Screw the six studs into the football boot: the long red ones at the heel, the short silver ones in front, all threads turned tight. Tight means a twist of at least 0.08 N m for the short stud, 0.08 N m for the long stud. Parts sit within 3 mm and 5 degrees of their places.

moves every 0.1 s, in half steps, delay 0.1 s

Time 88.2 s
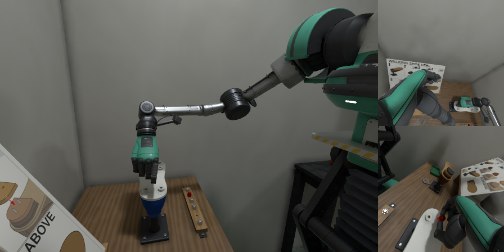C514 R471574374500600500525500403005t518532606i519560608m506545564r490542558l479541552e540518419 L490460306486568572585471544096t515512623i521394624m504394625r487393622l472396602e557491253

R491522495501492502500
R499516503
hold
hold
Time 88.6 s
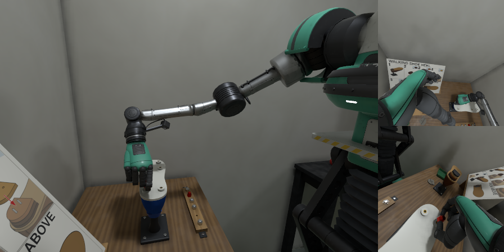C514 R468577372500600500537500407005t518532606i519560608m506545564r490542558l479541552e534514410 L490460306486568572585471543096t515512623i521394624m504394625r487393622l472396602e557491253

hold
R496504500503500501500
R494508501
R494510501
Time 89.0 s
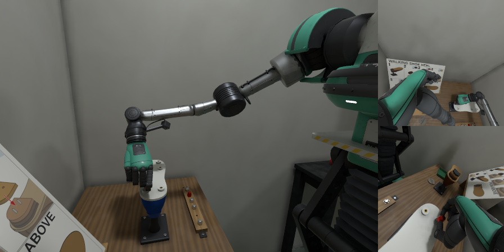C514 R467578372499600501537501407005t518532606i519560608m506545564r490542558l479541552e534514410 L490460306486568572585471543096t515512623i521394624m504394625r487393622l472396602e557491253

R498508501
R500506500
R500508500502504499500
R498504501502524499500
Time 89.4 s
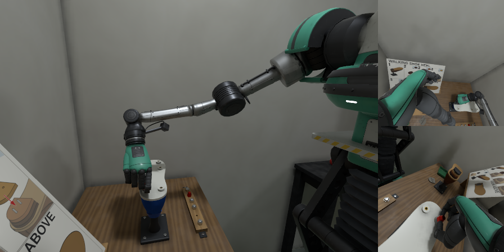C514 R467580372499600501537502407005t518532606i519560608m506545564r490542558l479541552e533513408 L490460306486568572585471543096t515512623i521394624m504394625r487393622l472396602e557491253

R498504501500546500500
R499504503501572502500
R500504504501590502500
R502502504498598501500
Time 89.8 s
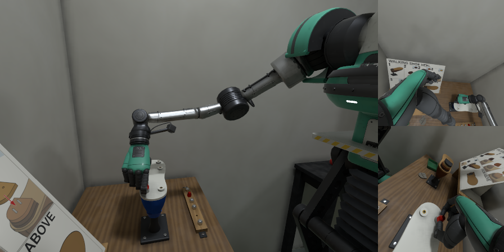C514 R466580372499600502505502400005t519532606i519560608m506545564r490542558l479541552e541519417 L490460306486568572585471543096t515512623i521394624m504394625r487393622l472396602e557491253

R502502504498600501500
R502502504498602501500
R504502503498598501500
R504502503498582501500
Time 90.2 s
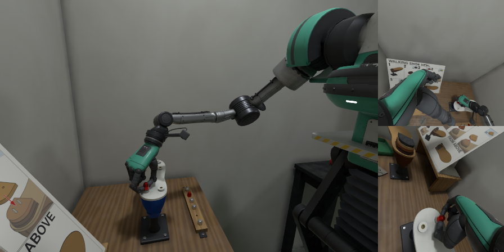C514 R467580373499600502437501422005t518532606i519560608m506545564r490542558l479541552e555527428 L490460306486568572585471543096t515512623i521394624m504394625r487393622l472396602e557491253

R501502502501562502500
R501500502501534502500
R501500502500512500500
hold
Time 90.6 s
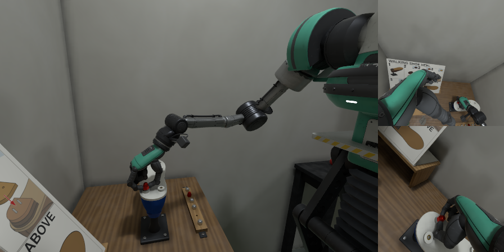C514 R467580373498600501410499457005t518532606i519560608m506545564r490542558l479541552e561531428 L490460306486568572585471543096t515512623i521394624m504394625r487393622l472396602e557491253

hold
R500502500500526500500
R501502502500554500500
R503502501499580498500
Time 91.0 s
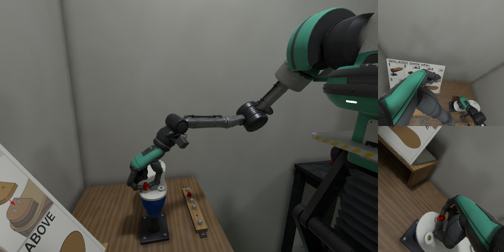C514 R467580373499600501406499465005t518532606i519560608m506545564r490542558l479541552e562532426 L490460306486568572585471543096t515512623i521394624m504394625r487393622l472396602e557491253

R503502501501600497500
R502502499502610499500
R504502498502612499500e481514398
R503502496500612500500e452488421
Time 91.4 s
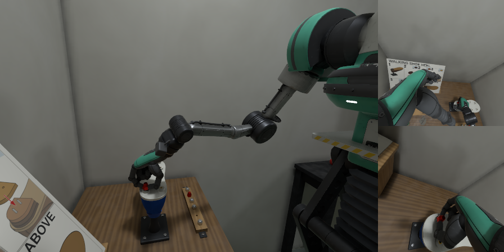C514 R468580373500600500405500532005t518532606i519560608m506545564r490542558l479541552e564539410 L490460306486568572585471543096t515512623i521394624m504394625r487393622l472396602e557491253

R501502497502608499500e438472430
R502500499502592499500
R501500497502568499500
R499500498502538499500
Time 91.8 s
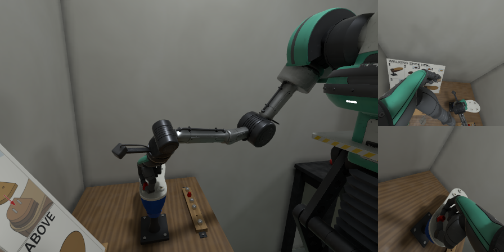C514 R468580373499600500454499589005t518532606i519560608m506545564r490542558l479541552e554536394 L490460306486568572585471543096t515512623i521394624m504394625r487393622l472396602e557491253

hold
hold
Rt500502499i500496498
R500500500499494498500t500501500i500499500
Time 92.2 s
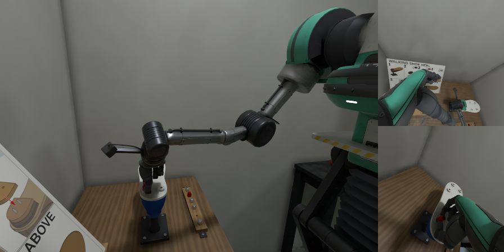C514 R468579373499600501470499595005t518532606i519560608m506545564r490542558l479541552e552534389 L490460306486568572585471543096t515512623i521394624m504394625r487393622l472396602e557491253

R498500501499466498500t500499500i500501500
R499502503500434500500t500498500i500501500
R500502504500406500500t500498500i500502500e538520595
R499500503500390500500t500497500i500503500
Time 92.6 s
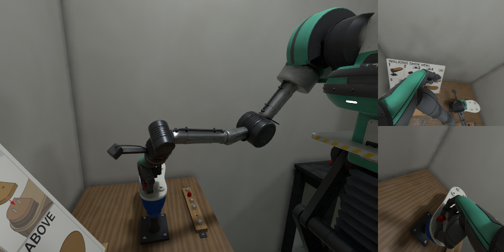C514 R468580373499600501447499585007t518531606i518562608m506545564r490542558l479541552e555536396 L490460305486568572585471543096t515512623i521394624m504394625r487393622l472396602e557491253

R498500501498384501500t499495501i500504500
R498500501497382499500t499495501e519476612
R497498499497382499500t500499500i500503500m500499503r500500502l500499502
R497498499498384501500t500501499i499501499m500499506r500500504l500498503
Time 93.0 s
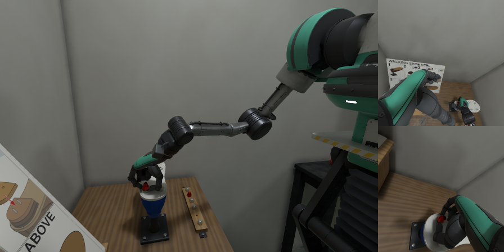C514 R468580373500600502401500517014t517526607i518566609m506545564r490542558l479541552e561535419 L490460306486568572585471543096t515512623i521394624m504394625r487393622l472396602e557491253

R497498499496392502500m500500506r500499503l501497503
R498498501497400499500m500500506l501498503
R497496499497402499500m500500504r500500502
R497498499497402499500m500500503r500500502l500500502e451464494
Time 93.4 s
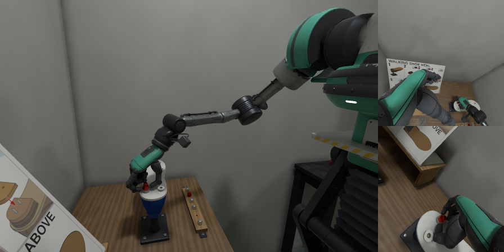C514 R467580373500600503420501440013t517527606i517566608m506544571r490541561l479538556e556525432 L490460306486568572585471543096t515512623i521394624m504394625r487393622l472396602e557491253

R497498499497400499500m500500502
R497498499497394499500r500500502l500500502
R497498495497390499500r500499503l500501502
R499496494497400499500t500503499i500497499m500500499r500499502l500501501
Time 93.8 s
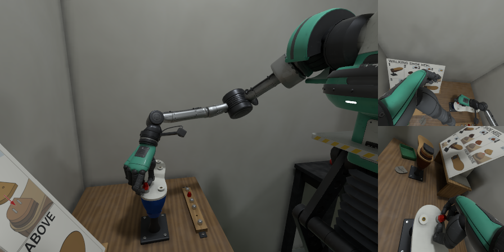C514 R467581373499600503482503402013t517527606i517567608m506543574r490541563l479538558e545519426 L490460306486568572585471543096t515512623i521394624m504394625r487393622l472396602e557491253

R500496496499420498500t500503500i500497500m500500501r500500502l500501501
R502496499499458498500t500505500i500495500
Ri500496501m500500501
Ri500495500
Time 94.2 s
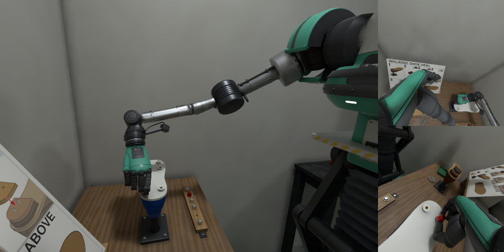C514 R466580373499600501537502407008t517530606i518564608m506543574r490540566l479539559e533512410 L490460305486568572585471543096t515512623i521394624m504394625r487393622l472396602e557491253

R500498500502510499500t500502500i500495500
R500500500502540499500t500499499i500498498
R501500502500572500500t501502498i501496497m500500497r500500498l500500498
R503500505500598500500t501506497i501494496r500500497
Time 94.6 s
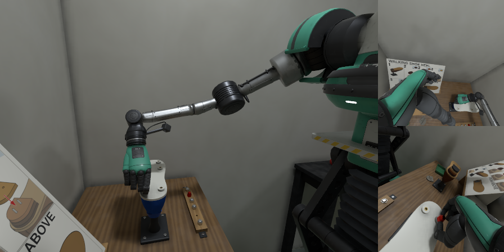C514 R467580372499600502525502403005t517531607i518560608m506543575r490541566l479539559e535514414 L490460306486568572585471543096t515512623i521394624m504394625r487393622l472396602e557491253

R503498505498610501500m500500497l501500497
R503498501498610501500t501507497i501492497m500500497r500500497e579538556
R504498500499608503500m500500497r499500497l501501498e580558511
R504498500499608503500m500500497l500500498e574562488
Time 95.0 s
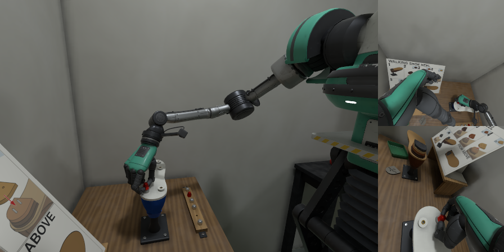C514 R467580373500600502452502412004t517533605i518560607m506543571r491541563l479539557e551522430 L490460306486568572585471543096t515512623i521394624m504394625r487393622l472396602e557491253

R504498500499608503500m500500497r500500497l500500498
R504500500501610502500m500500497l500500498
R504500498500614500500m500500497r500501497l500501498
R502498499502618499500
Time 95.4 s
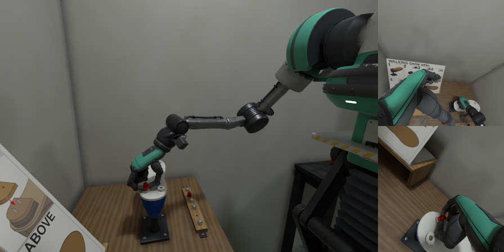C514 R467580373500600500404500473003t517533606i518560608m506543567r490540560l479540554e563534424 L490460306486568572585471543096t515512623i521394624m504394625r487393622l472396602e557491253

R502498499503618501500m500500497r500501498l500501498
R503500496503618501500e471506396
R502500495502618499500t501506497m500501498r500501498l500501498e439478422
R500498496504606498500e431466433
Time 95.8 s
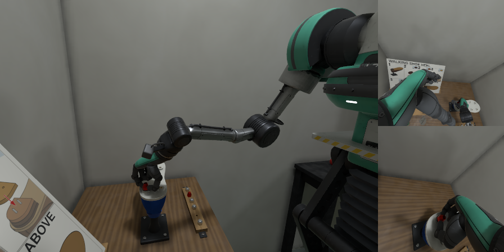C514 R468580373499600499417500556003t517533606i518560608m507544564r490541557l478541552e562540404 L490460306486568572585471543096t515512623i521394624m504394625r487393622l472396602e557491253

R499498498504590498500t501505498i501493497
R499498498502558499500t500502499i500497499r500500501
R499498498502522499500t500500499i500501500m500499500l500499501
R499498498502484499500t500499500i500501500
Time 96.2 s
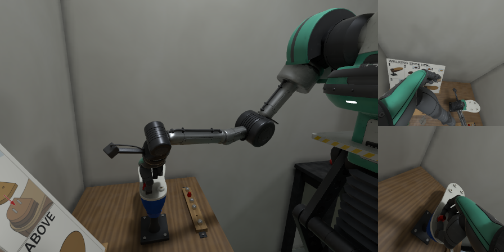C514 R468580373499600500467500595004t517533606i518560608m506544563r490542556l478542551e552534391 L490460306486568572585471543096t515512623i521394624m504394625r487393622l472396602e557491253

R498498501502456499500t501498500i500502499
R499500503500428500500t501497501i500502499
R499500503499406498500t500495500i499505499m500500501r500499500e535514594
R501500502500396500500t500495501m500500506r500499504l500500503
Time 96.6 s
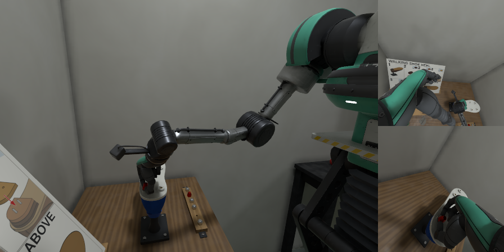C514 R468580373499600501442499581007t517531606i518563607m507543563r490542557l478541552e556536398 L490460306486568572585471543096t515512623i521394624m504394625r487393622l472396602e557491253

R501500502500392500500t500498500m500500508l501499503
R501500502499392498500m500500508e515476603
R498498501497392499500m500500506r500500502l501498503
R497500499497392499500r500500502l501499503
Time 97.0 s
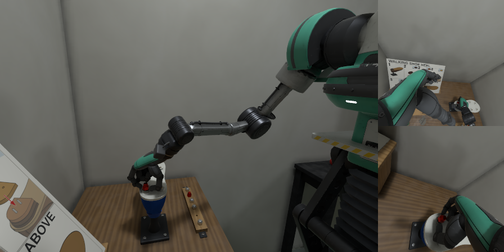C514 R468580373500600502401500516013t517527607i517567607m507543570r490541561l478540555e561535420 L490460306486568572585471543096t515512623i521394624m504394625r487393622l472396602e557491253

R497500499497392499500
R497498499496396500500m500501502r500500502l500500502
R497498499496404500500r500500502l500500502e459452521
R497500499497406499500
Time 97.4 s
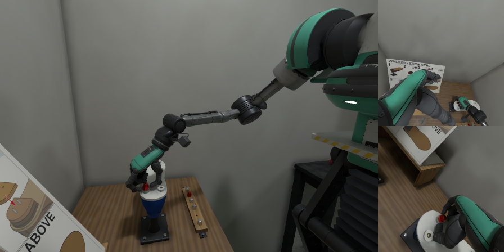C514 R467580373500600502420501441012t517527606i517567607m507543573r490541563l479539558e556525433 L490460306486568572585471543096t515512623i521394624m504394625r487393622l472396602e557491253

R497500499497404499500r500500502
R496498497497400499500l500500501
R496498497498396501500r500499501
R498498496500402500500t500504500i500496501
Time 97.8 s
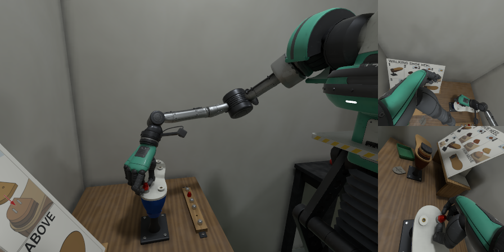C514 R467581373499600502478502402013t517527606i517567607m507544574r490541566l479539559e545519427 L490460306486568572585471543096t515512623i521394624m504394625r487393622l472396602e557491253

R500496496499418498500t500505500
R503496496499442498500i501495500
R504496498501472497500i501495500
Rt500497500i501495500
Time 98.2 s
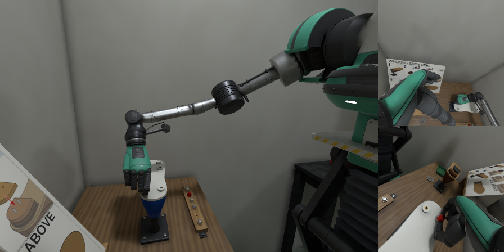C514 R466580372498600501537501407007t517531607i518564608m507544574r490540566l479539560e533511410 L490460306486568572585471543096t515512623i521394624m504394625r487393622l472396602e557491253

Ri500495500
Rt500500499i500498499
R499500503501510502500t501505498i501496497m500500497r500501498l500501498
R498502501501532502500t501508497i502494496r500500497l501500497
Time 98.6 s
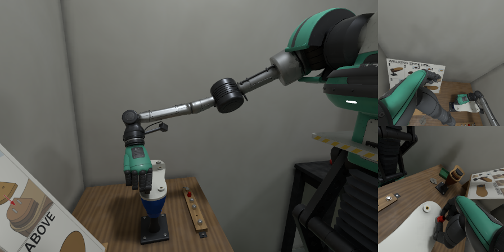C514 R467580372499600501540501409007t517529606i518560609m507544574r490540566l479539560e532510408 L490460306486568572585471543096t515512623i521394624m504394625r487393622l472396602e557491253

R499502503500558500500i501493496m500500497
R500500504500584500500t500507497i501492496m500500497r500500497l501501497
R501500506500600500500m500500497r500500497l501500497e569530591
R502500504498602501500m500500497
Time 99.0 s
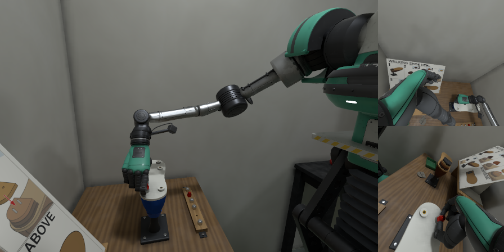C514 R466580373499600503501503400005t518532606i518560608m507544571r491540563l479539557e540517421 L490460306486568572585471543096t515512623i521394624m504394625r487393622l472396602e557491253

R502500504498600501500m500500497r499500497l500500498e561518555
R502500504498598501500
R504500503500596500500m500500497r500501497l500500498
R503502501500596500500
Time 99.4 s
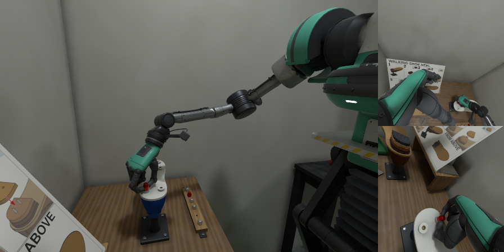C514 R467580373500600502433501425004t518533606i518560608m507544567r490540559l479540554e553521434 L490460306486568572585471543096t515512623i521394624m504394625r487393622l472396602e557491253

R503502501501600502500m500500497r500501498l500501498e531550468
R504500500501604502500
R503500501500608500500
R502500499500610500500m500501499r500501499l500501499
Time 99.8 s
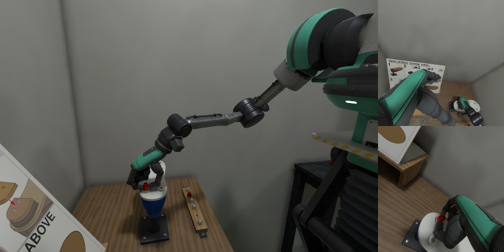C514 R467580373500600501401500489004t518533606i518561608m507544564r490541557l479540552e559530428 L490461306486568572585471543096t515512623i521394624m504394625r487393622l472396602e557491253

R502500499503610501500
R502500499502608499500
R502500499502608499500r499502499l500501500
R501500497502594499500e460482406
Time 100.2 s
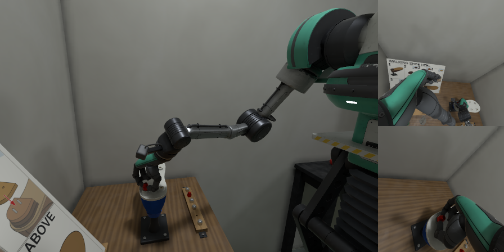C514 R468580373499600500423499564005t518533606i518560608m507545563r490542556l478541551e557537407 L490460306486568572585471543096t515512623i521394624m504394625r487393622l472396602e557491253

R501500497502574499500i501492496
R500500500502546499500t501502499i501496499r500499500
R500500500t500499500i501500500r501499500l500499500
R498500501501480497500i500501500
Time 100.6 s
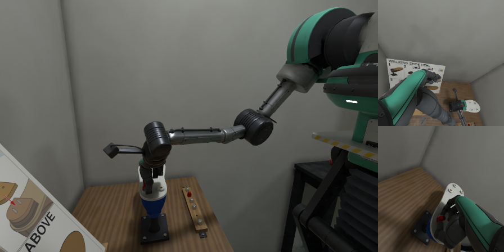C514 R468580373498600501468499595005t517532606i518560608m507545563r490543556l478542551e551533392 L490460306486568572585471543096t515512623i521394624m504394625r487393622l472396602e557491253

R498500501499446498500t500498500i499502499
R497502504499416498500t500497501i499503500
R500502504500394500500t500496500i499504500e537510607
R501500502500386500500t500495500
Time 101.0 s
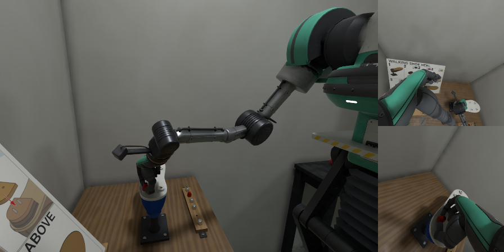C514 R468580373499600501437499578008t517530606i518562608m507545563r491542556l478541551e555536401 L490460305486568572585471543096t515512623i521394624m504394625r487393622l472396602e557491253

R500500500500382500500i500502500
R497500499499382498500t500499500i500502500m500499504r499500503l501500501e510462606
R499500498497382499500t500501500m500498507r499499503l501498505
R497498499497390499500t500502500m500498508r500498507l501499504
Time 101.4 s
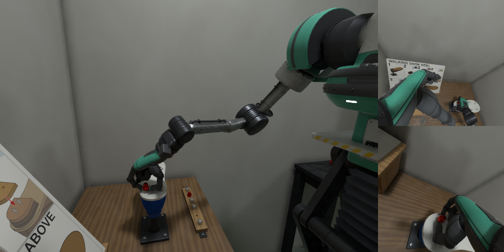C514 R468580373500600502400500503015t517525606i517566608m507545564r490542556l478541551e560532424 L490460306486568572585471543096t515512623i521394624m504394625r487393622l472396602e557491253

R498496501497400499500m500500506r500500505l500500504
R498496501496404500500m500501504r500499503l500499504
R496498500496406500500r500500502l500499504
R496498500497408499500m499500502r500500502l501499503
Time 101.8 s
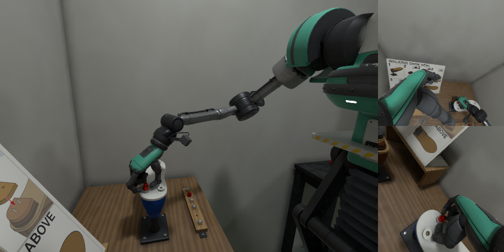C514 R467580373500600503426501433013t517527606i517567608m507543572r490541563l478540556e554522434 L490460306486568572585471543096t515512623i521394624m504394625r487393622l472396602e557491253

R497498499499402498500r500500502
R498498496497394499500i500499500m500500501r500500502
R499498494497396499500t500505500i500494500r500499502
R499496494499408498500
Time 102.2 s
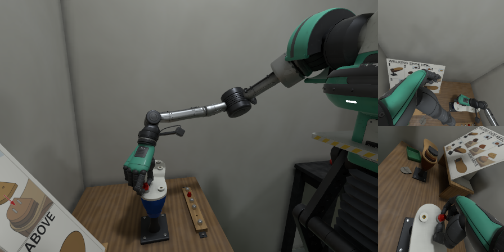C514 R467581374499600503490502401012t517527606i517567608m506543574r490541565l479539559e543517425 L490460306486568572585471544096t515512623i521394624m504394625r487393622l472396602e557491253

R503496496499438498500i501494500
R502496499499472498500i500500499
hold
Rt500499499i500496498r500500499
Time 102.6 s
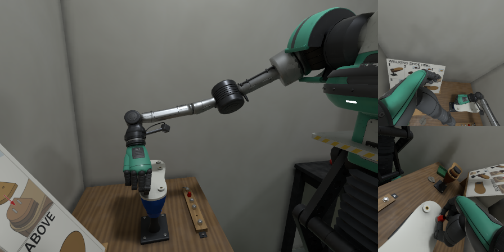C514 R467581373499600501536501407006t517532607i518562609m506544574r490540566l479539559e533511411 L490460305486568572585471543096t515512623i521394624m504394625r487393622l472396602e557491253

Rt500502498i501493497m500500497r500500498l500500498
R500500500503522501500t501505497i502490496r500500497
R498500501503554501500m500500497r500500497l501500497
R498500505500582500500t501506498i502491497m500500497r500500497e559532589
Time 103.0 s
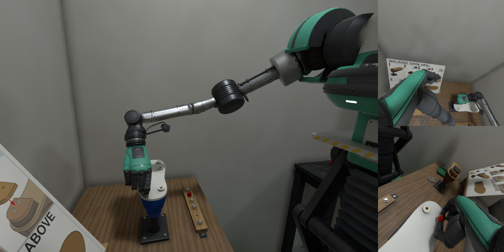C514 R467580373499600502530502405005t517532606i518561607m507544572r490540564l479539558e534512412 L490460306486568572585471543096t515512623i521394624m504394625r487393622l472396602e557491253

R502500508498600501500i501492497m500500497r500500497l501501497
R503500507498606501500t500506497m500500497r500500497
R503498505498600501500m500500497r500500497l500500498e560516558
R504500503498592501500m500500497r500500497l500500498
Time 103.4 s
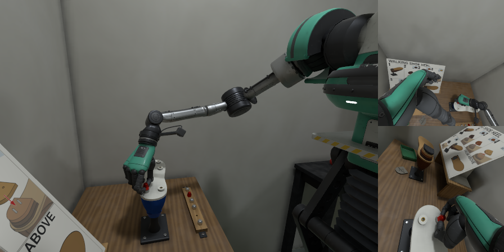C514 R467580373500600502464502407004t518533606i518560608m507544568r490540561l479540555e547518430 L490460306486568572585471543096t515512623i521394624m504394625r487393622l472396602e557491253

R504500503499590503500
R505500502501590502500m500500497r500501498l500501498
R505500502501596502500e532544474
R504500500501606502500
